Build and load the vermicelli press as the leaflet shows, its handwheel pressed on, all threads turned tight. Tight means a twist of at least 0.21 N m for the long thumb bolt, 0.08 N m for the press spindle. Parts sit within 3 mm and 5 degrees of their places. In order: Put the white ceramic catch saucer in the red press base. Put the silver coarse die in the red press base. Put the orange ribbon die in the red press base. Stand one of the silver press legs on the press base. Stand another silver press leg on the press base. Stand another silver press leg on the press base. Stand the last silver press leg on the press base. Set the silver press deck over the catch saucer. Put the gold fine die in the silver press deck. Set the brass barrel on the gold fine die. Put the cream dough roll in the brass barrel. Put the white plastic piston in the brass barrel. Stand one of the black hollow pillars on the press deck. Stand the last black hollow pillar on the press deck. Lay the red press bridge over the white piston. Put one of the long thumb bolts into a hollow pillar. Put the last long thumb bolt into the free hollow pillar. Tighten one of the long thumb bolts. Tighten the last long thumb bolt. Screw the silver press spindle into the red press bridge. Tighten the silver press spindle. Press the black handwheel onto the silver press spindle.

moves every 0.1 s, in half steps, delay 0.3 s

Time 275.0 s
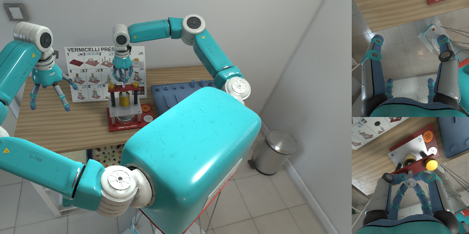C547 R458668464499600499546500411021t500483623i517500623m500517623r483500624e530606474 L413637392500600499567500574126t500573623i573500623m500427623r427500623e404609326

R503496498499612498500
R502498499499612498500t500504498i494500497m500494497r507500497
R503496498500612500500t500499500i499500500m500499500r501500500
R503496498500588500500t500498500i501500500m500501500r498500500
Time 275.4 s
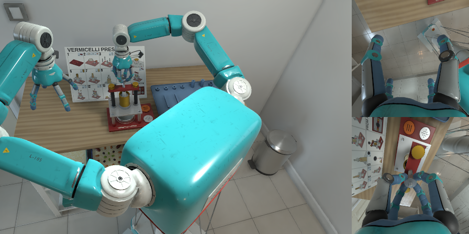C547 R458668464499600500466500406021t500483623i517500623m500517623r483500624e530602472 L413637392500600499567501574126t500573623i573500623m500427623r427500623e404608326

R502496499500544500500t500497500i503500500m500502500r497500500
R502498499500490500500t500496500i504500500m500503500r497500500
R502498499500438500500t500495500i505500500m500505500r495500500
R502498499500406500500r496500499
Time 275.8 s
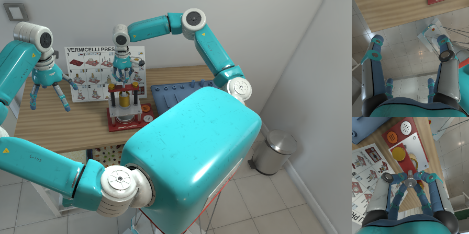C547 R458668464499600500414499449024t500481623i518500623m500519624r481500624e529599469 L413637392500600499567500574126t500573623i573500623m500427623r427500623e404608326

R502496499501396502500
R502498499501394502500
R502496499500394500500
R502498499500396500500
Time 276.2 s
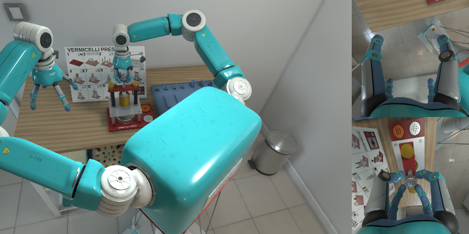C547 R458668464499600499447499416034t500477623i523500623m500523624r477500623e529601471 L413637392500600499567500574126t500573623i573500623m500427623r427500623e404608326

R500498497501394502500
R502498499501394502500e501510504
R502496499500394500500
R502496499500394500500
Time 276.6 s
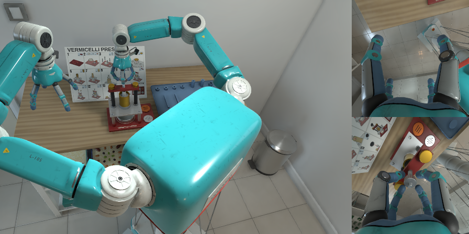C547 R458668464500600499522499402035t500476623i524500623m500524624r476500623e530605473 L413637392500600499567500574126t500573623i573500623m500427623r427500623e404608326

R502498499500396500500
R502496499501396502500
R502496496501396502500
R502496499501394502500
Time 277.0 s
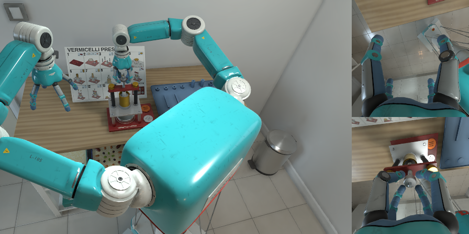C547 R458668464500600499584500446035t500476623i524500623m500524624r476500623e530607474 L413637392500600499567500574126t500573623i573500623m500427623r427500623e404609326

R502498499500394500500
R502498499500394500500
R500498497500394500500
R502498499500394500500e498506501
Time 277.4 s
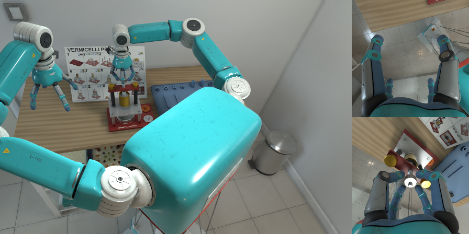C547 R458668464499600500598501521035t500476623i524500623m500524624r476500623e530611475 L413637392500600499567500574126t500573623i573500623m500427623r427500623e404608326

R502496499500394500500
R502496499501396502500t500505500i495500500m500494499r505500500
R503498498501396502500
R502498499500418500500t500505500i495500500m500494500
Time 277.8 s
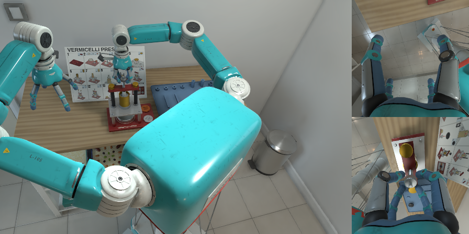C547 R458668464500600500555500584035t500476623i524500623m500524624r476500623e530613476 L413637392500600499567500574126t500573623i573500623m500427623r427500623e404608326

R502496499500458500500t500505500i494500500m500495500r505500500
Rt500505500i494500500m500495500r505500500
Rt500501500i499500500m500499500r505500500
Rt500502499i496500498m500497498r502500499
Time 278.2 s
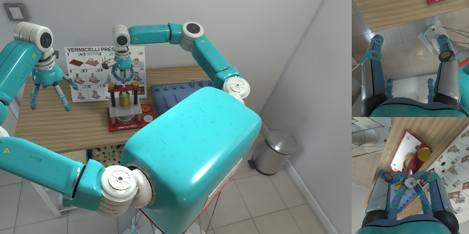C547 R458668464500600500493500600024t500481623i519500623m500519623r480500623e530615477 L413637392500600499567501574126t500573623i573500623m500427623r427500623e404608326

R502498499500524500500t500506497i491500496m500491496r506500497
R502498499500568500500t500509496i486500494m500487494r510500495
R502498499500598500500t500507497i489500495m500490496r508500496
R502498499500608500500
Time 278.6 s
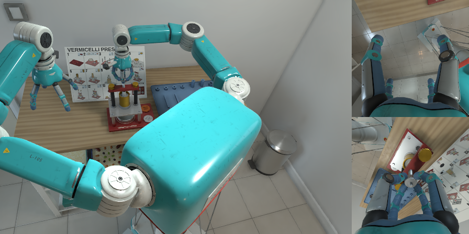C547 R458668464499600500493500600023t500482624i518500624m500518624r483500624e530615477 L413637392500600499567500574126t500573623i573500623m500427623r427500623e404608326

R502496499499610498500e498484494
R502496499500610500500
R503498498500608500500
R504498499500610500500
